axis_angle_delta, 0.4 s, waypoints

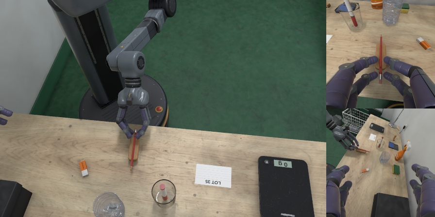R 446 -517 335, 61 45 -65, 76 -56 32, 151, tips 22 -87 176, 22 87 176, -22 87 176, -22 -87 176. L 536 -148 57, 53 -45 -72, -65 -76 0, 12, tips 22 15 176, 22 -16 176, -22 -16 176, -22 17 176. Camera 1031 -302 981, -47 28 -84, 60 80 -7

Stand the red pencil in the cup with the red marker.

right position: 0.0 0.0 0.0
left position: 0.0 -0.1 -0.1; rotation: -0.91 -0.10 -0.39 0.2; gripper: 0.0; thumb: 0.0 -0.8 0.0; index: 0.0 1.0 0.0; middle: 0.0 0.7 0.0; ring: 0.0 -0.7 0.0
